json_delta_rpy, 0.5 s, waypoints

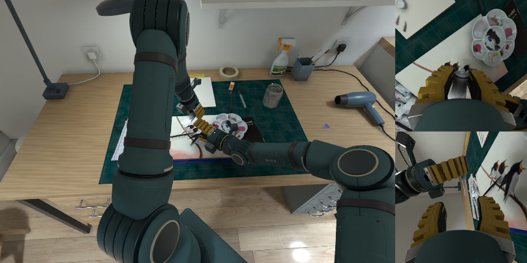R 435 370 138, -1 98 -18, 15 -18 -97, 55. L 501 452 121, 29 -16 -94, 1 -99 17, 24. Camera 65 51 762, 45 41 -79, 67 -74 0

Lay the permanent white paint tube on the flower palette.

{"right": {"position": {"x": -3.9, "y": -72.8, "z": 25.5}, "rotation": {"roll": 0.1, "pitch": 0.0, "yaw": 0.4}, "grip": 1.00}, "left": {"position": {"x": 79.9, "y": -65.6, "z": -20.4}, "rotation": {"roll": 6.3, "pitch": 0.3, "yaw": 10.1}, "grip": 0.22}}
